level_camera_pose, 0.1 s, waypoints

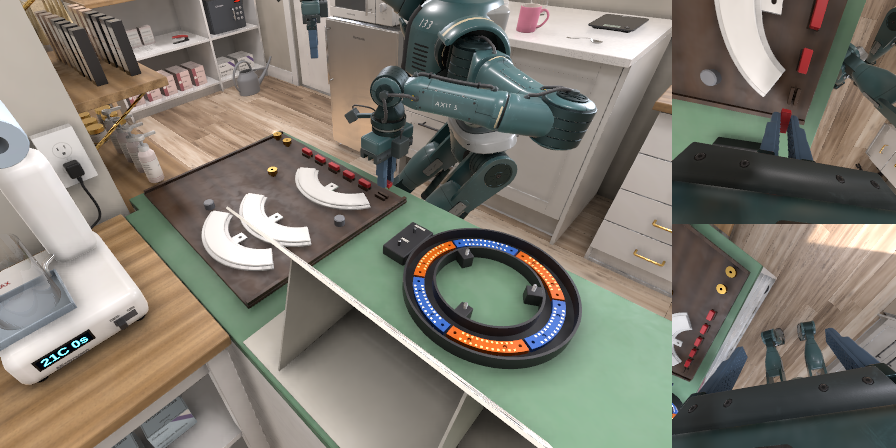R -79 325 1159, 0 100 0, -4 0 100, 110. L 84 483 707, -1 100 1, 74 0 67, 12. Base. Camera 559, -3 65 76, 100 5 0
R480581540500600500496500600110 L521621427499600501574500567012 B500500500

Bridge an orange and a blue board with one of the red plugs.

L525619406500600501574499567000
